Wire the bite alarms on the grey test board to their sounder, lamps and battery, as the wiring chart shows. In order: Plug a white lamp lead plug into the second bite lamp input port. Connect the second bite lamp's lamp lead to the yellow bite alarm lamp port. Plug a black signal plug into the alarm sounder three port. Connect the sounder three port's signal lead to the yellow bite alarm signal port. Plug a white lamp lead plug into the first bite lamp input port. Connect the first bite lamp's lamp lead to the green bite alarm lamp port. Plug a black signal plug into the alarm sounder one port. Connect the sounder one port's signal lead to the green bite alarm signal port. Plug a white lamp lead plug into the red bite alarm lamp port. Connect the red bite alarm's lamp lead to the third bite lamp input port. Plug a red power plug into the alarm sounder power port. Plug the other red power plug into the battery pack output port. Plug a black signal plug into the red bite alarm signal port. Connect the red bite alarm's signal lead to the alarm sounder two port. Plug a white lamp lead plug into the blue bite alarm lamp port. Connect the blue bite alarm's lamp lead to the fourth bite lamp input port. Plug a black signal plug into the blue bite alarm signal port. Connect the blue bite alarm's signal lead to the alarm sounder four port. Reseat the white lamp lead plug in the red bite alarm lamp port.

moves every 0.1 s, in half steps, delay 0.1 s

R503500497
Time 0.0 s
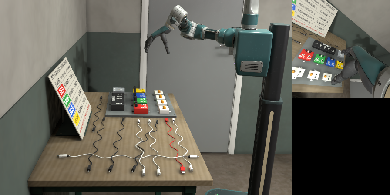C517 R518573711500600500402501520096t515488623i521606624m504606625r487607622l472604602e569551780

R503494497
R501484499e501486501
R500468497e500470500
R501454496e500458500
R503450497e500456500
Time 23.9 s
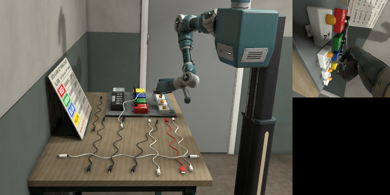C517 R526629707480549585403500477001t518535606i519556608m507545563r490543556l478541551e555537719

Ri500497498m500500503r500499502
Rm500499503l501499502
hold
hold
R501500499500500503500
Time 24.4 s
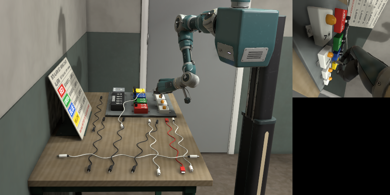C517 R525629707480549585403501477001t518534606i519556608m507544566r490542559l479541553e555537719

R500506503497500506500
R500512508494500506500
R500514506
R501512501
R501508499501500501500
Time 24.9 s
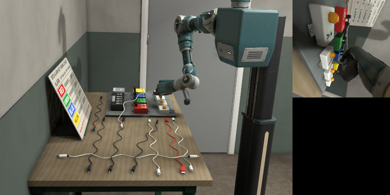C517 R525632708479551583403497477001t518534606i519556608m507544566r490542559l479540553e554538719

R501506499
R500506497
R501506496
R503506494
R504506493
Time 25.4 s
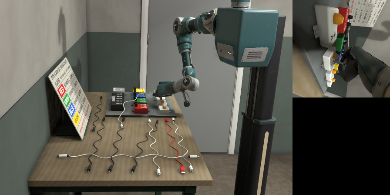C517 R525634708478550584403496477001t518534606i519556608m507544566r490542559l479540553e553541718

Rt502504499
Ri501496498
Rt502505498m500501499r499500499l500501499
Rt501506498i501495498m500501498r499501498
Rt501508496i501492496
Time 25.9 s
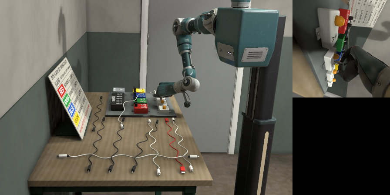C517 R525634708478550584403496477001t518535606i519556608m507545565r490542558l479541553e552541718

R501504499t502516492i503485491m499500500r500499500
R503510497t504523485i505479484r500499500
R503512497t504524484i506478483m500500499r500500499l500500499
R503514497t504524484
R504516499
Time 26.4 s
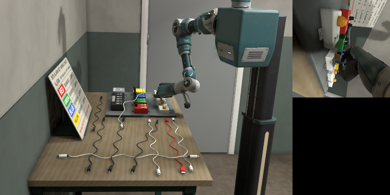C517 R526635708478550584403496477000t518536606i518557608m506545564r490542557l478541552e552542717

R504518499i506477482r500501499
R504518499
R506516497
hold
hold
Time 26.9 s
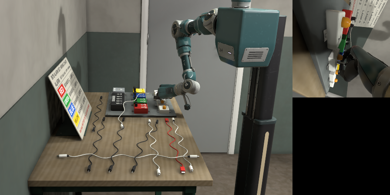C517 R526637707478550584403495477000t515537605i518557609m506545563r490543556l478541551e551544717

hold
R504510499
R503506497
R503502497
R501500499t504518489i504481487
Rt501506497i501493497
Rt500499500i500501500
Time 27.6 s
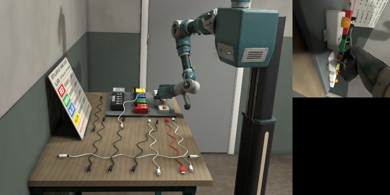C517 R526637707478551584403496477000t515537606i518557609m506545563r490543556l478541551e551544717

hold
Rt500498500i500502500
Rt500497501i500502500
R501500499t500494501i499507499m500500502r500499501l500499501
Rt501493501i499508499m500499505r500500503l500499504
Rt502496500i499505499m500498507r500498506l500499503
